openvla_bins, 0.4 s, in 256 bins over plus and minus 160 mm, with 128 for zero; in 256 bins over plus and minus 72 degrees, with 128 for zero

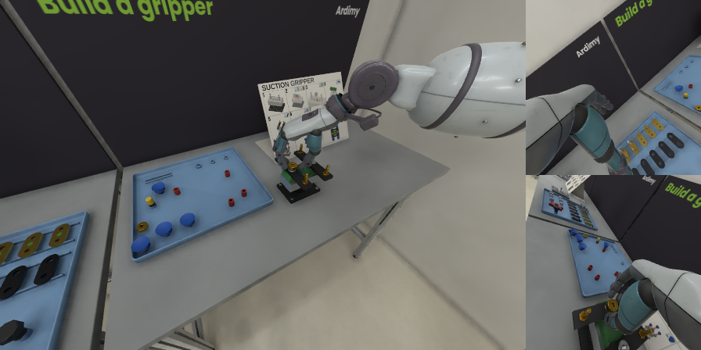R 91 -35 511, -4 72 69, -96 -21 16, 31, tips 21 32 153, 34 83 155, 9 84 155. L -618 -12 140, 0 74 67, 26 65 -72, 119, tips 21 14 152, 30 -130 154, 6 -130 154. Base. Head -15 42. Camera 442, 0 -75 -67

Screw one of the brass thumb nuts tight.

128 128 128 128 96 99 66 128 128 128 128 128 128 128 128 128 128 128 128 128 128 128 255 128 128 128 128 128 128 128 128 128 128 128 128 128 128
